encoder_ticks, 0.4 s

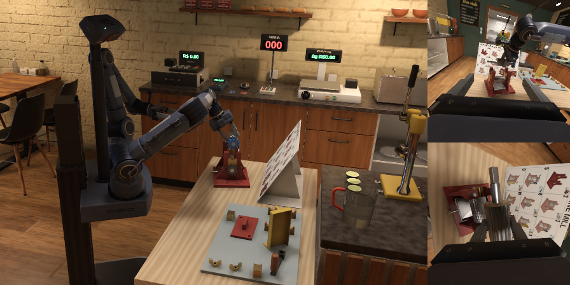R joints -3 50 54 85 96 -81 -5, 566 -9 210, 53 -14 -83, 81 -21 55, 49. L joints 47 -17 -3 150 84 73 38, 327 204 266, 82 -57 -7, -56 -82 11, 110. Torso joints 482. Base. Camera -22 -1740 886, 26 90 -36, 96 -27 3
2010,2614,2659,3012,3136,1125,1992,49,2583,1852,2019,3758,3001,2880,2486,110,482,0,0,2048

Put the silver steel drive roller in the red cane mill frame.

2012,2620,2656,3023,3130,1135,2000,39,2583,1854,2018,3759,3000,2882,2483,110,483,0,0,2048
